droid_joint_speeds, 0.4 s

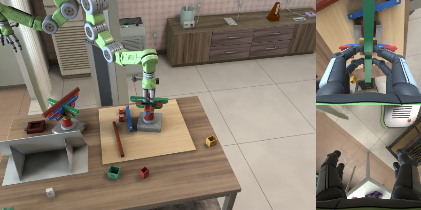R joints 48 -37 80 76 106 164 -32, 299 -436 1016, 0 0 -100, 0 100 0, 126, tips 18 -74 147, 18 74 147, -18 74 147, -18 -74 147. L joints 81 -9 58 65 116 153 67, 148 604 977, 0 -2 -100, -85 -52 1, 17, tips 19 16 146, 18 -17 146, -18 -17 145, -18 16 145. Torso joints 803. Base. Camera 1083 1368 1937, -61 -46 -64, -60 80 0

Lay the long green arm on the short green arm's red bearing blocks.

[0.00, 0.00, 0.00, 0.00, 0.00, 0.00, 0.00, 0.00, 0.000, 0.000, 0.000, 0.000, 0.000, 0.000, 0.000, 0.000, 0.000, 0.000, 0.000, 0.000, -0.02, -0.30, 0.72, -0.29, -0.32, 0.36, -0.54, 0.74, 0.000, 0.024, 0.001, 0.000, -0.022, 0.002, 0.000, -0.020, 0.001, 0.000, 0.023, 0.003, 0.000, 0.000, 0.000, 0.000]
